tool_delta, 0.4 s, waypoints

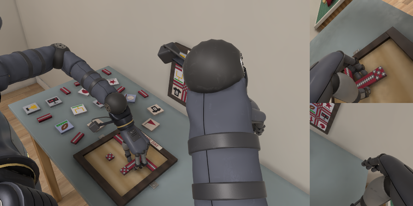R 153 343 335, 0 100 0, 78 0 62, 96, tips 15 -12 123, 21 106 124, 4 106 125, -13 107 122, -28 104 102. L -27 699 539, 0 100 0, -72 0 69, 23, tips 15 -26 125, 24 -65 125, 6 -65 125, -9 -41 59, -21 -40 54. Camera 721, 4 62 78, 100 -7 0

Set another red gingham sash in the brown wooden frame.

R500500500t500500500 L499500484500501499534t500520500i500478500m500478500r499501504l500500503
